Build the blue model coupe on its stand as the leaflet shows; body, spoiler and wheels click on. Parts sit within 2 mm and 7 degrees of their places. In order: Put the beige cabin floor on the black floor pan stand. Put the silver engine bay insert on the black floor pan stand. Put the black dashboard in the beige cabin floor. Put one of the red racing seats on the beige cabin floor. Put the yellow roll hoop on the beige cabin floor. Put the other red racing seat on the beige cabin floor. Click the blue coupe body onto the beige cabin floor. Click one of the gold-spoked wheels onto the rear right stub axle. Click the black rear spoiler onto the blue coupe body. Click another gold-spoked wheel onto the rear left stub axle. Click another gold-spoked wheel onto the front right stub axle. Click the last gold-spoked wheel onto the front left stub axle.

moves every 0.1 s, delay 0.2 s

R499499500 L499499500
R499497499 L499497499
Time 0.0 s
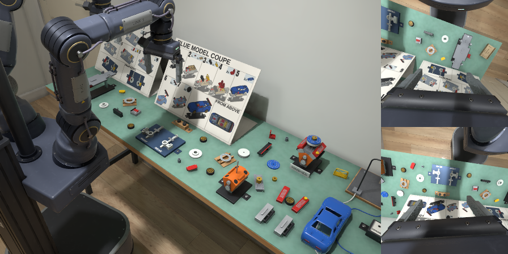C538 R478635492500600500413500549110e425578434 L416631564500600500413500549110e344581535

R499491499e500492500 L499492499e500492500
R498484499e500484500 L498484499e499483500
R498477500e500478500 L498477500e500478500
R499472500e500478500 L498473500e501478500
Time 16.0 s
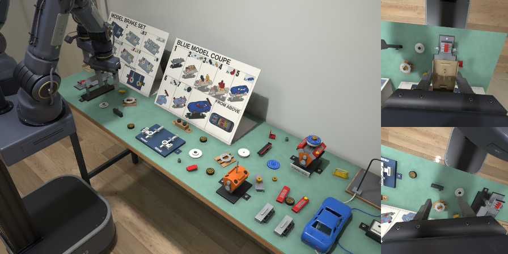C538 R419669530500600500407500538064e414553478 L393669569499600500426500567056e335555569

R507526494499518499500 L498516500
R505535496500516499500e520513527
R502535497500511500500e520515529
R500529498500505500500
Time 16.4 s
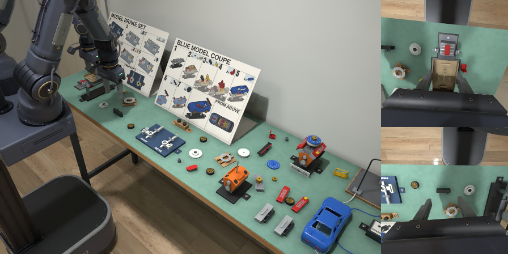C538 R424679527500600500421500561064e417554482 L393678569500600500426500567056e343559570

R499517499
R499507500
hold
R499499500
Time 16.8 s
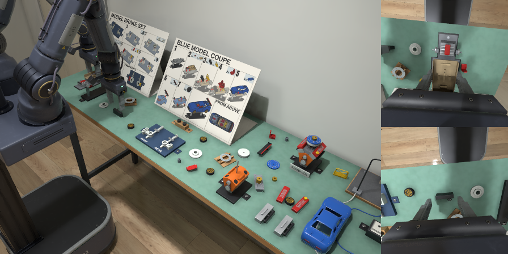C538 R424689526500600499426500567064e423560493 L393678569500600500426500567056e343559570

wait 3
L499500500
L499501500
L498503501
L498504501
L499505500
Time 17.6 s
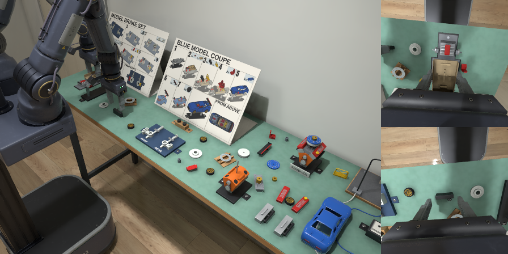C538 R424689526500600500426500567064e423560493 L393679569500600500426500567056e343559570

L499504499
L499503500
L499502500
hold
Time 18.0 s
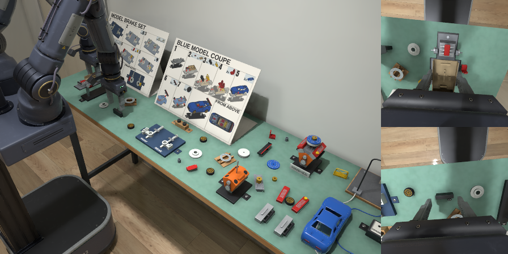C538 R424689527500600500426500567064e423560493 L392681569500600500426500567056e344560571

hold
R499508500
R499515499
R499517499
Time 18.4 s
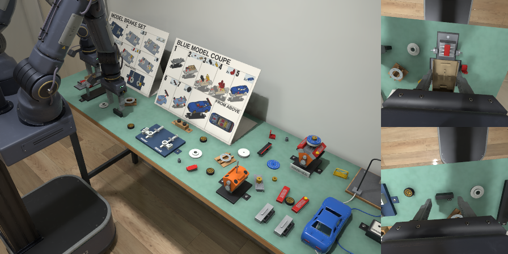C538 R424689526500600500426500567064e423560493 L392681569500600500426500567056e344560570

R499513499
R499507500
hold
hold
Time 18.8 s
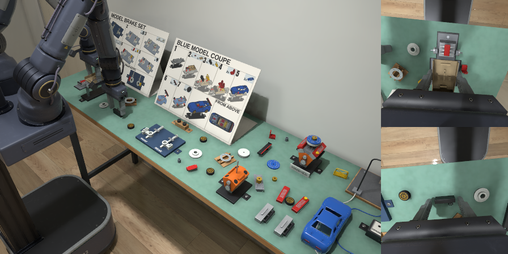C538 R424696526500600500426500567064e425563500 L392681569500600500426500567056e344560570

R499499499500500500477
hold
hold
hold
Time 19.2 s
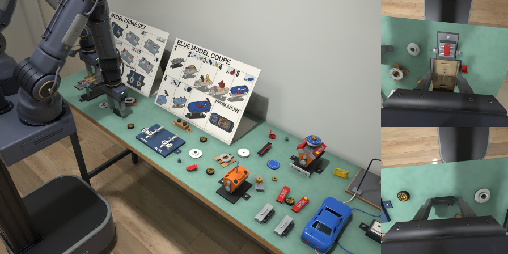C538 R424696526500600500426500567063e425564501 L392681569500600500426500567056e344560570

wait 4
L499499500
hold
hold
hold
L499500500500500500510
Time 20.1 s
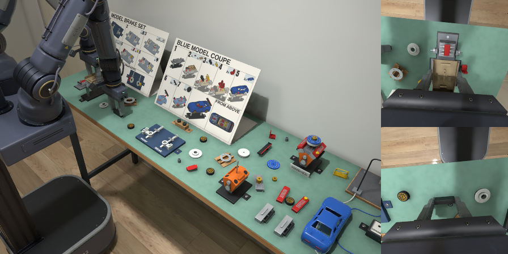C538 R424696526500600500426500567052e425564501 L392681569500600500426500567056e344560571

hold
hold
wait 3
R499495500 L499495499
R499483500 L499484499
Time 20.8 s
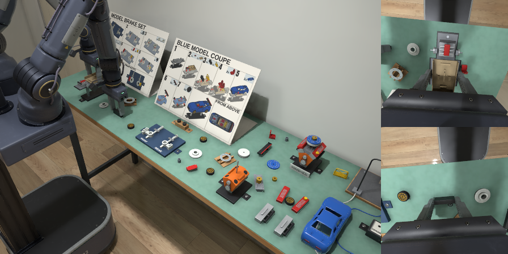C538 R424696526500600500425500567052e425564501 L392681570500600500426500567066e344561571

R497470502 L498471500501500500460
R493459508 L496460503501500500460
R489455514 L491456509500499500460
R486455519500500500500 L484463520
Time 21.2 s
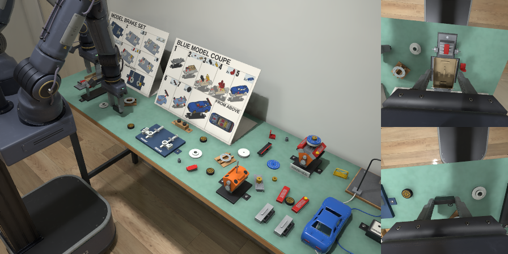C538 R424690527500600500426500567052e423560494 L392675570500600500426500567066e340558570

R485457521 L478478527500499500462
R485458521 L475499531
R487464518 L478520526
R490473513 L488537515500500500500
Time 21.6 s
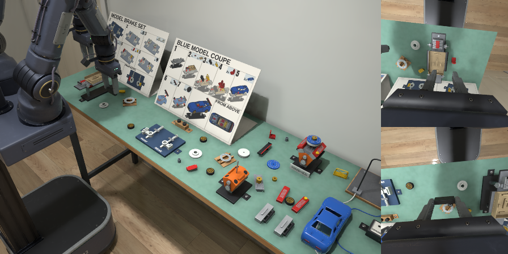C538 R419671534500600500426500567052e415553483 L387660577500600500425500566031e326552571

R493483508 L496545505
R496491504 L498546500
L499539499
L499529499
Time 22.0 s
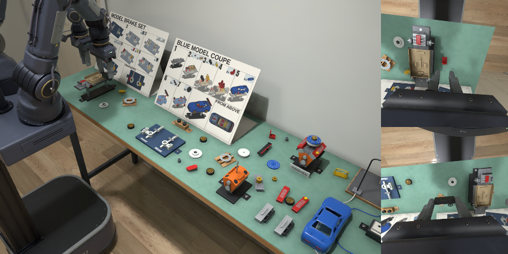C538 R415660539500600500426500567052e411551479 L381671584500600500425500566022e330556576

L499519499
L499508500
hold
hold
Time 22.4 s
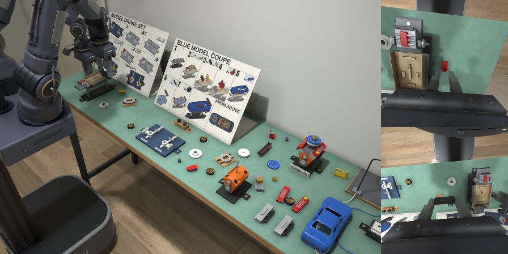C538 R414659540500600500426500567052e411551479 L381687584500600500425500566022e340562579

L500499499
hold
hold
hold
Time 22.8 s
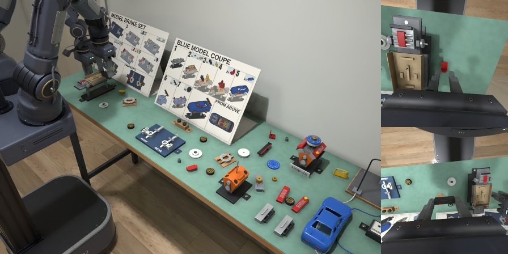C538 R414659540500600500426500567052e411551479 L381688584500600500425500566022e341562579

L499507499500499500500
L499513499
L499514500500499500500
L500511500
L499506499
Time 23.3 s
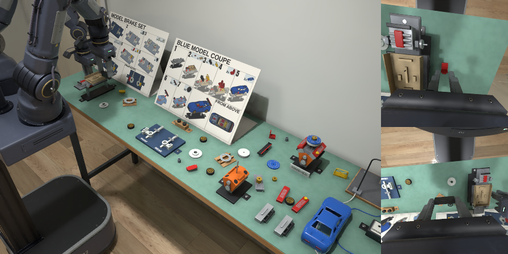C538 R414659540500600500426500567052e411551479 L381690584500600500424500565022e343563579

L499502499
hold
L499500500500500500478
hold
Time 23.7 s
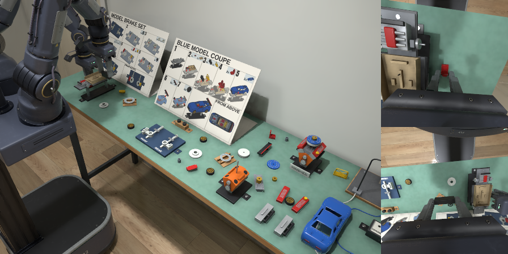C538 R414659540500600500426500567052e411551479 L381694584500600500424500565022e345565579

hold
hold
hold
hold
hold
